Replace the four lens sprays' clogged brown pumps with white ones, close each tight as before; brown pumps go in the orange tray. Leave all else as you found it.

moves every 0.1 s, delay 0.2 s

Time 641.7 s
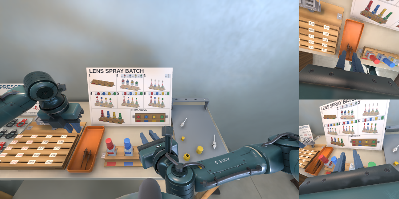C540 R502600321465547581593506537025e596577290 L434604324500599510600500502020e383570267 E500540

R556504496470506495500e546467481
R558510495468508493500e538468480
R554517494466509492500
R544528494466510491500
R533540494468510491500
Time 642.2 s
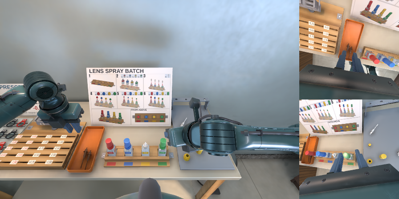C540 R528602319479584550597511523037e616561282 L434604324500599510600500502020e383570267 E500540

R521544494473508491500
R511542495478507492500
R504534497486505494500
R502523498493503496500
R501512499
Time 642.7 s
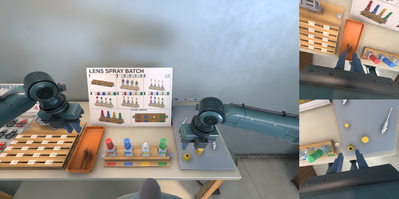C540 R541625316499600502600501502037e612566284 L434604324500599510600500502020e383570267 E500540

R500505500
hold
hold
hold
hold
